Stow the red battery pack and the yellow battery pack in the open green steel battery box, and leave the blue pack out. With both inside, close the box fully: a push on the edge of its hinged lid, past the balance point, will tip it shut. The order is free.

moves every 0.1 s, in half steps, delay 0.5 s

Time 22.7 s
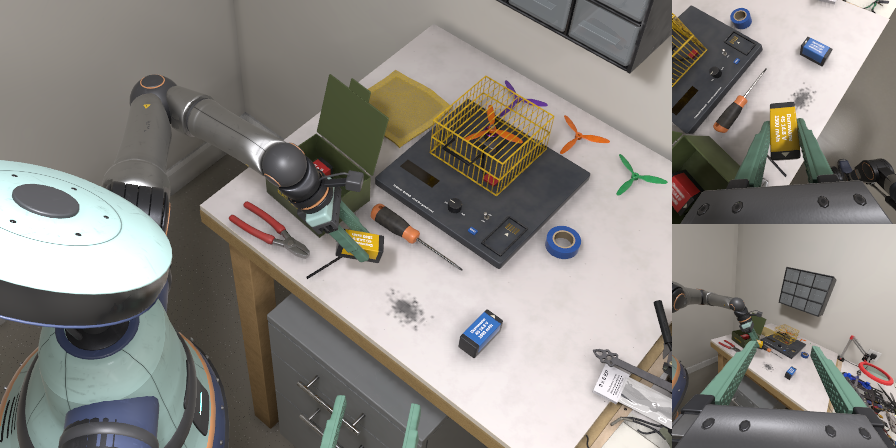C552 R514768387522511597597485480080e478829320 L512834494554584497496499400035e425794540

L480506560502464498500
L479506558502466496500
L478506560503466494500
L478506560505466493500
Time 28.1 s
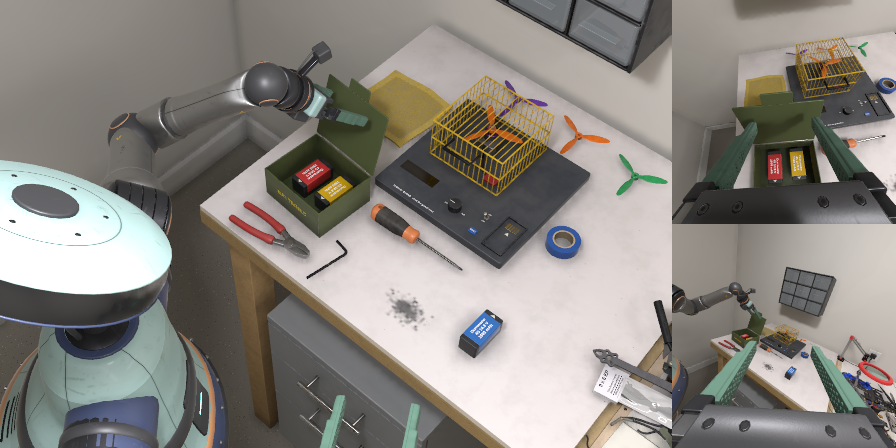C552 R514768387522511597597485480080e478829320 L506811556554569548567500426080e414810534

L491522493
L476512478e479522490
L467504471498500502500
L463504465493500507500
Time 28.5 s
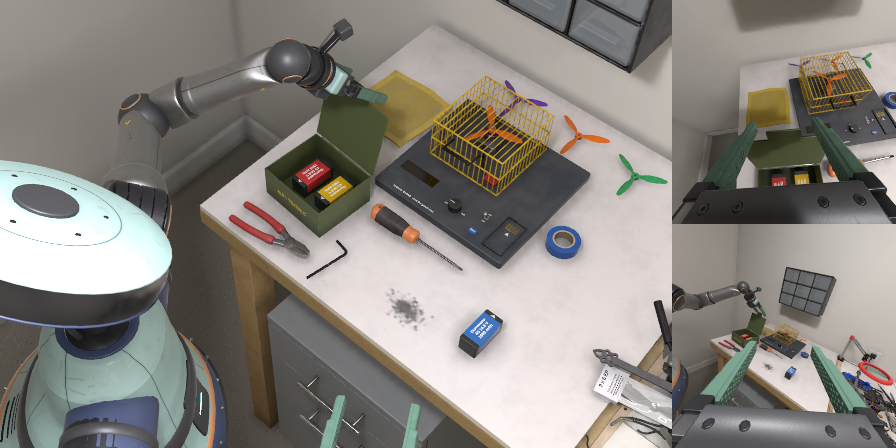C552 R514768387522511597597485480080e478829320 L515811566554569549567500426080e419802537

L456510462491500511500
L450514457489500511500
L441518447489500511500
L436522442491502511500
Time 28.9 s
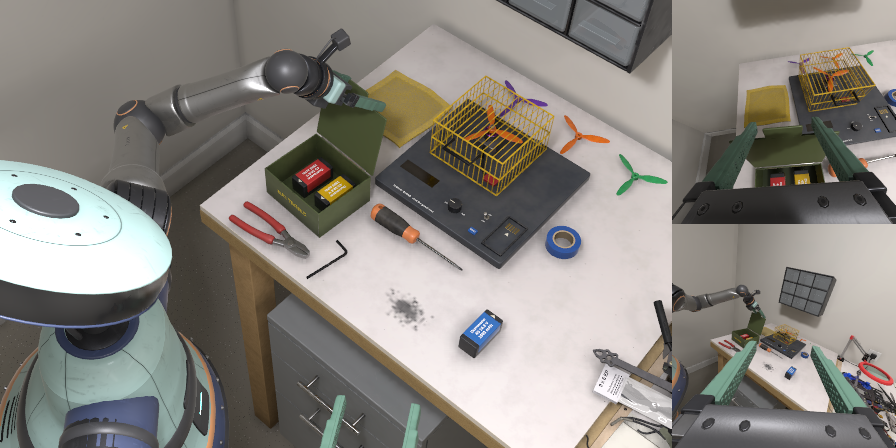C552 R514768387522511597597485480080e478829320 L512813564555568549567500426080e417805536

L438538444491502511500
L443554449491500511500
L452566456491500511500
L460572464491500511500
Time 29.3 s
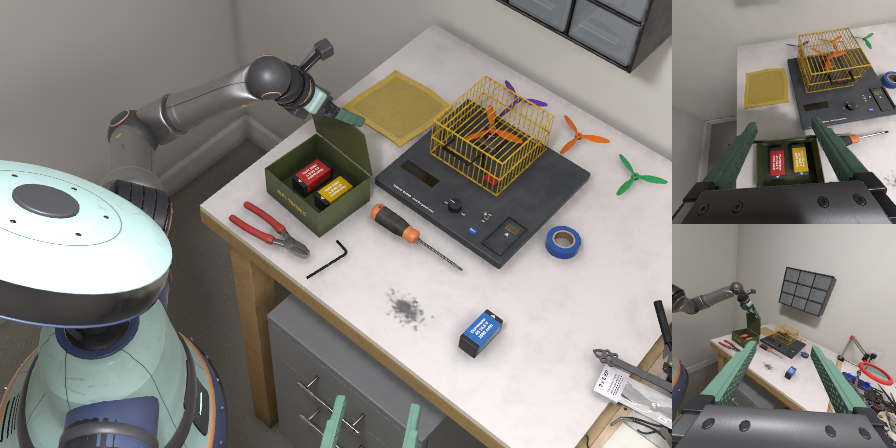C552 R514768387522511597597485480080e478829320 L501816553549575544567499426080e413810533

L471568475491500511500
L482560484493500509500e472510481
L491548491e478504484
L496534496
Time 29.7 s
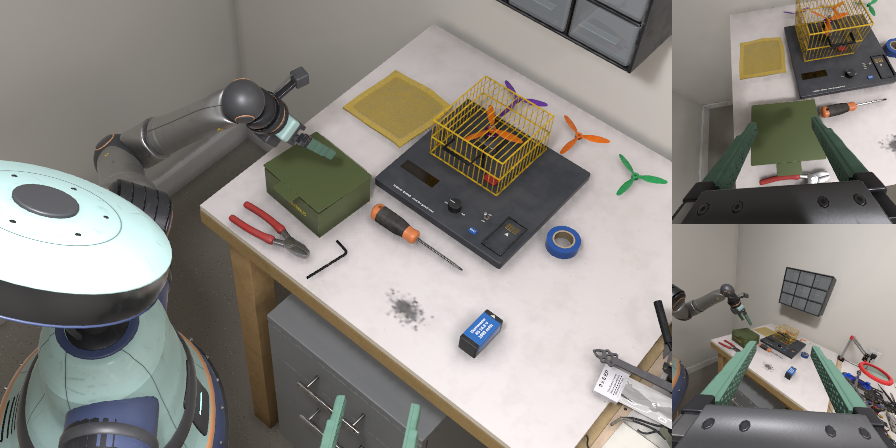C552 R514768387522511597597485480080e478829320 L489824543544581539567500426080e407817528

L498526498
L500524498502500498500
L500526498
L500532498
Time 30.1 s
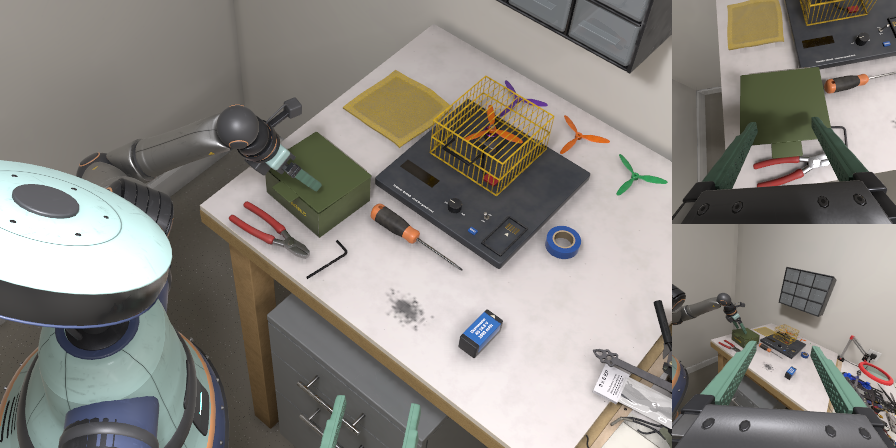C552 R514768387522511597597485480080e478829320 L484838538539586535567500426080e400822522

L500528498
hold
hold
L500518500483500516500
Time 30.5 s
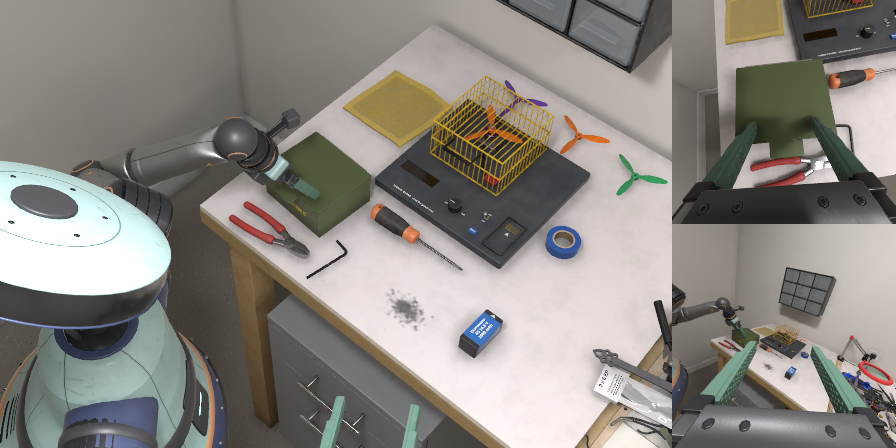C552 R514768387522511597597485480080e478829320 L483842538540584536567501426080e396823518

L500504500474500527500e545460556
L498484500473500529500e546436566
L496460498478500522500e538430557
L491430493e520432542
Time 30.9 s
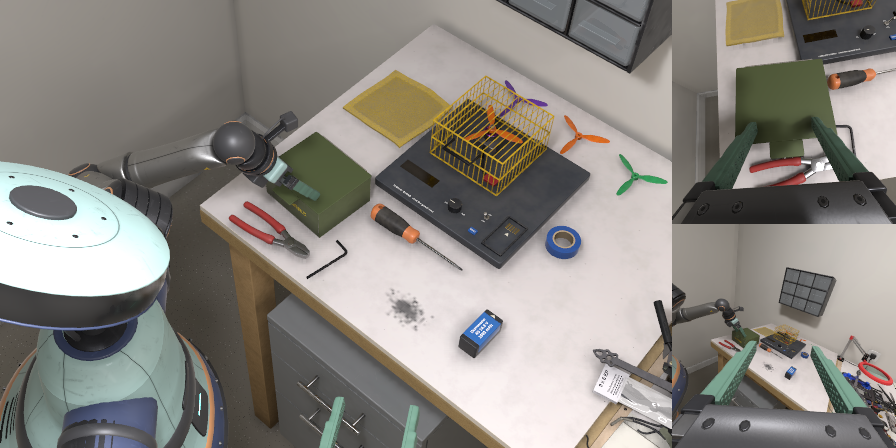C552 R514768387522511597597485480080e478829320 L483843538541583537567501426080e395824517

L489416489500500500500e503440528
L480414484507500493500e493458515
L474422478509500489500e488478503
L474432476509500489500e490486501
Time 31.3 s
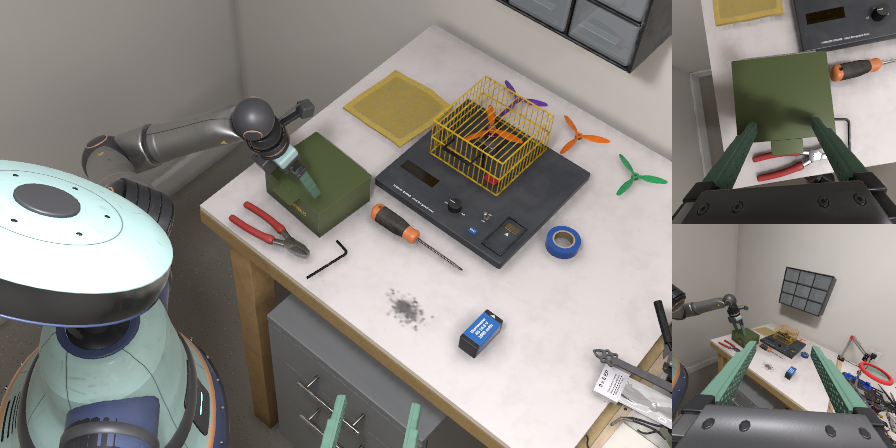C552 R514768387522511597597485480080e478829320 L483841538526594524567500426080e402816527

L476442480505500493500e500486504
L480456484e505482508
L487468487e503480508
L491484493e500486504
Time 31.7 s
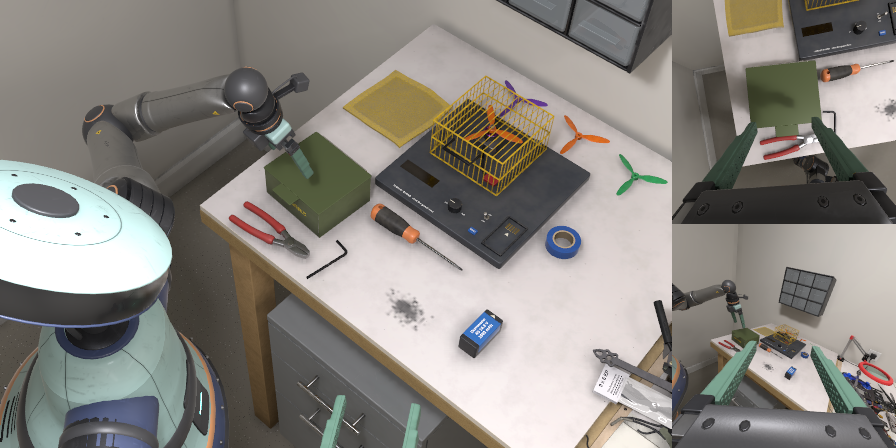C552 R514768387522511597597485480080e478829320 L480824535527593524567500426080e404804533

hold
hold
hold
hold
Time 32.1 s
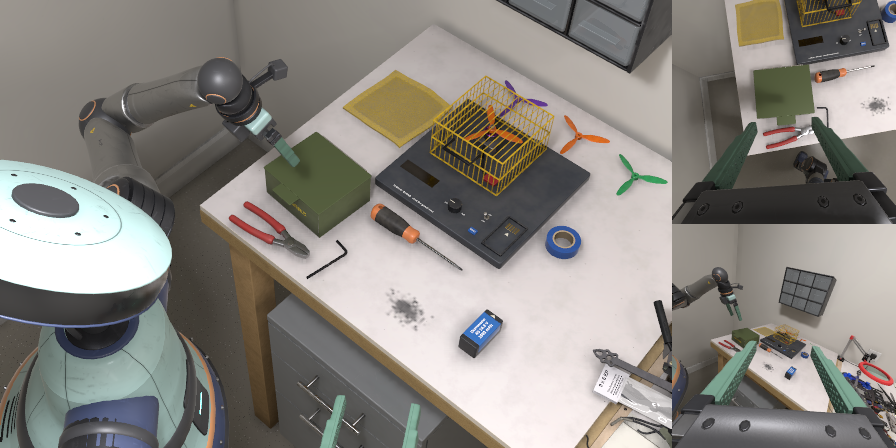C552 R514768387522511597597485480080e478829320 L475812531531591527567500426080e403801534

hold
hold
hold
hold
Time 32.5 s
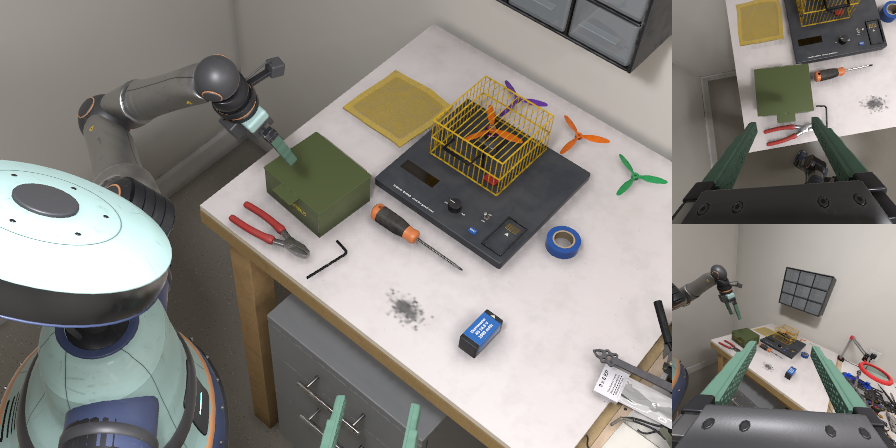C552 R514768387522511597597485480080e478829320 L474811530530591527567500426080e403799534

hold
hold
hold
hold
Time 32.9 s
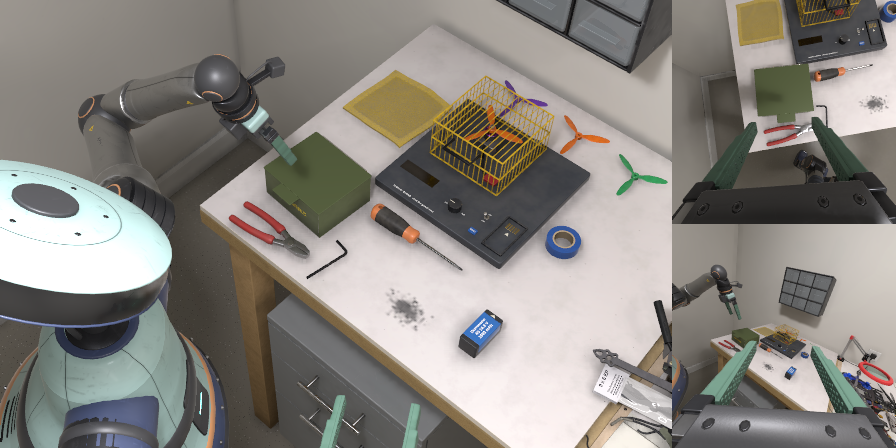C552 R514768387522511597597485480080e478829320 L475811530530591527567500426080e403799534

hold
hold
hold
hold
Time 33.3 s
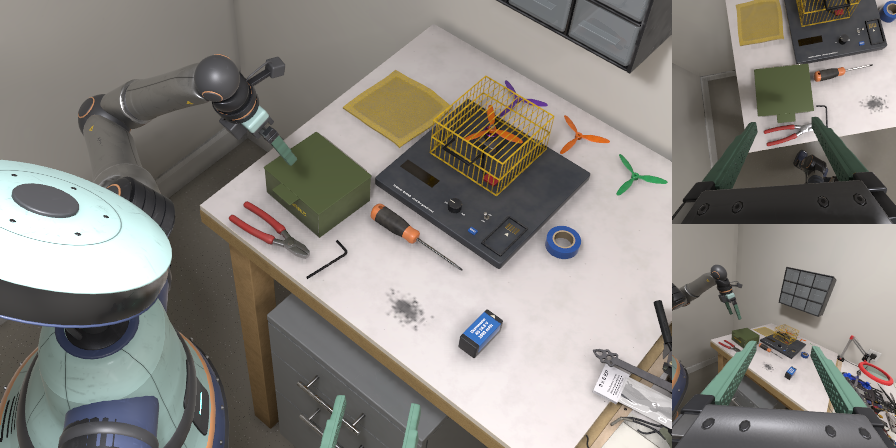C552 R514768387522511597597485480080e478829320 L475811530530591527567500426080e403799534

done
